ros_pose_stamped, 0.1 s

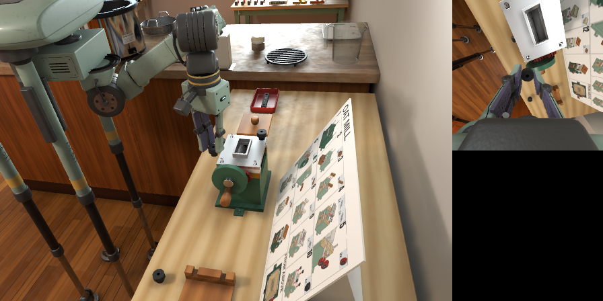R 608 -300 205, 0 0 -100, 87 -49 0, 23. Base. Camera 750 -908 645, -15 79 -60, 99 12 -9
pose: {position: {x: 0.6078, y: -0.2998, z: 0.2054}, orientation: {x: 0.862, y: 0.507, z: -0.002, w: 0.002}}
gripper: {position: 0.0227}
base: {forward: 0.0000, left: 0.0000, turn_left: 0.000}

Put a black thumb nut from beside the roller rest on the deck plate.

pose: {position: {x: 0.6184, y: -0.2821, z: 0.1944}, orientation: {x: 0.794, y: 0.608, z: -0.002, w: 0.002}}
gripper: {position: 0.0143}
